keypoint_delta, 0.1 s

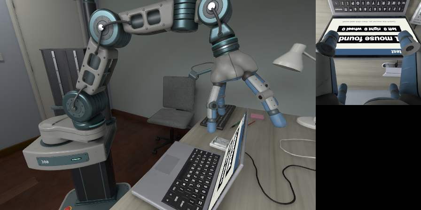R 215 152 359, 29 94 -18, 94 -24 25, 160, tips 0 -93 158, 93 0 158, 0 93 158, -93 0 158. Camera 418, -1 32 95, 100 3 0

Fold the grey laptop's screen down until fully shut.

R502507499t500500500i500500500m500500500r500500500
